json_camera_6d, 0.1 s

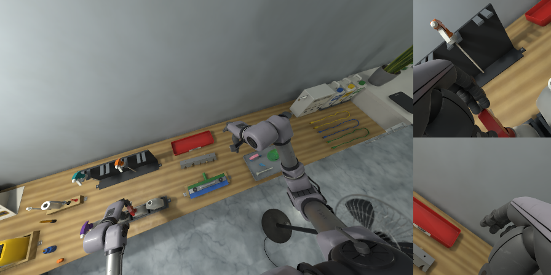R 114 10 639, 0 48 88, -35 -82 45, 96, tips 15 -12 123, 26 105 124, 5 106 125, -16 106 122, -40 102 103. L -424 389 742, 2 49 87, 32 82 -47, 31, tips 15 -24 124, 23 -70 126, 5 -70 125, -11 -40 66, -27 -38 59. Base. Camera 1040, 0 -48 -88
{"right": {"position": [0.114, 0.010, 0.639], "rotation": [-0.936, 0.309, -0.170, -0.353, -0.820, 0.451], "gripper": 0.096, "thumb": [0.015, -0.012, 0.123], "index": [0.026, 0.105, 0.124], "middle": [0.005, 0.106, 0.125], "ring": [-0.016, 0.106, 0.122], "little": [-0.040, 0.102, 0.103]}, "left": {"position": [-0.424, 0.389, 0.742], "rotation": [0.946, -0.293, 0.140, 0.324, 0.822, -0.468], "gripper": 0.031, "thumb": [0.015, -0.024, 0.124], "index": [0.023, -0.070, 0.126], "middle": [0.005, -0.070, 0.125], "ring": [-0.011, -0.040, 0.066], "little": [-0.027, -0.038, 0.059]}, "base": [0.000, 0.000, 0.000]}

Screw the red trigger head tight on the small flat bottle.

{"right": {"position": [0.114, 0.010, 0.639], "rotation": [-0.936, 0.309, -0.170, -0.353, -0.820, 0.451], "gripper": 0.096, "thumb": [0.015, -0.012, 0.123], "index": [0.026, 0.105, 0.124], "middle": [0.005, 0.106, 0.125], "ring": [-0.016, 0.106, 0.122], "little": [-0.040, 0.102, 0.103]}, "left": {"position": [-0.426, 0.387, 0.744], "rotation": [0.670, -0.650, 0.358, 0.742, 0.582, -0.333], "gripper": 0.032, "thumb": [0.015, -0.024, 0.124], "index": [0.023, -0.070, 0.126], "middle": [0.005, -0.070, 0.125], "ring": [-0.011, -0.040, 0.066], "little": [-0.027, -0.038, 0.059]}, "base": [0.000, 0.000, 0.000]}
